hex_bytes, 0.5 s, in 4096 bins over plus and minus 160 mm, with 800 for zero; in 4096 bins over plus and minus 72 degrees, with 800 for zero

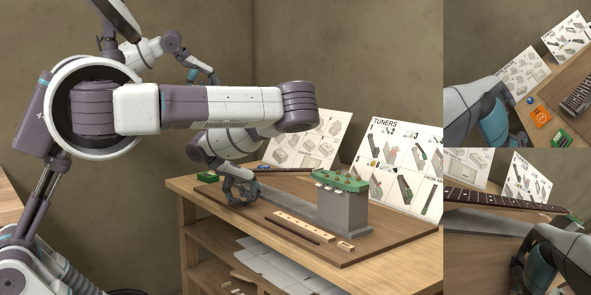R 59 546 1477, 10 99 -1, 99 -10 -9, 6, tips 24 38 133, 27 74 136, 9 54 83. L -81 213 1878, 0 100 0, -94 0 -35, 41, tips 21 -16 147, 22 -101 148, 9 -54 93. Base. Camera 566, -1 23 97, 100 4 0

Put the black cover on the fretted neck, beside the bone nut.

8008097A7800800800FFF80080080080080080080080E7E2800800800800800800A86800800800800800800800800800800800800
